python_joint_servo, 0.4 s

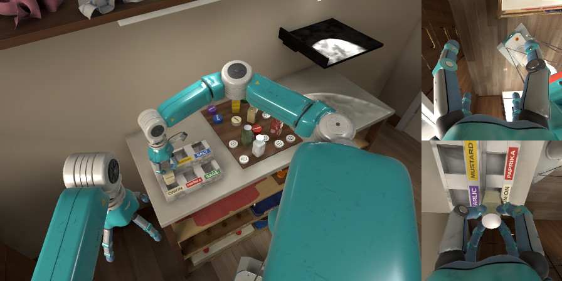R joints 95 42 -88 79 -79 80 138, 538 -159 904, 0 -1 -100, -11 99 -1, 28, tips 0 -21 122, 20 0 122, 0 20 122, -21 0 123. L joints 111 50 -76 93 -65 96 -22, 445 126 1088, 0 0 -100, 0 -100 0, 126, tips 0 73 123, 73 0 123, 0 -73 123, -73 0 123. Torso joints 385. Base. Camera 153 285 1659, 28 -60 -75, -93 -36 -5
right.servo_j([1.660, 0.738, -1.539, 1.376, -1.374, 1.395, 2.405])
right.gripper.move(0.028)
right.move_thumb(0.000, -0.021, 0.122)
right.move_index(0.020, 0.000, 0.122)
right.move_middle(0.000, 0.020, 0.122)
right.move_ring(-0.021, 0.000, 0.123)
left.servo_j([1.934, 0.868, -1.327, 1.621, -1.139, 1.683, -0.379])
left.gripper.move(0.126)
left.move_thumb(0.000, 0.073, 0.123)
left.move_index(0.073, 0.000, 0.123)
left.move_middle(0.000, -0.073, 0.123)
left.move_ring(-0.073, 0.000, 0.123)
torso.move(0.385)
base.move(0.000, 0.000, 0.000)

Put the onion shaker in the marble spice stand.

right.servo_j([1.652, 0.741, -1.542, 1.405, -1.384, 1.382, 2.418])
right.gripper.move(0.013)
right.move_thumb(0.000, 0.001, 0.109)
right.move_index(-0.010, 0.000, 0.102)
right.move_middle(0.000, -0.011, 0.102)
right.move_ring(0.011, 0.000, 0.101)
